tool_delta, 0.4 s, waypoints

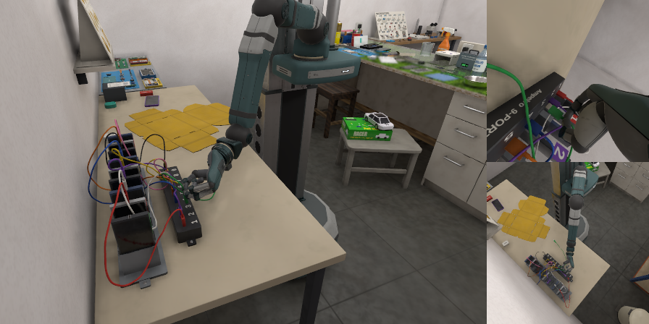R -160 466 627, -91 27 -31, 34 7 -94, 0, tips 17 39 108, 19 51 109, 7 46 60. Base. Camera 556, 0 51 86, 100 0 0

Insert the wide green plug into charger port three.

R499501515501494498500t503516489i504485489m500499501 B500500500
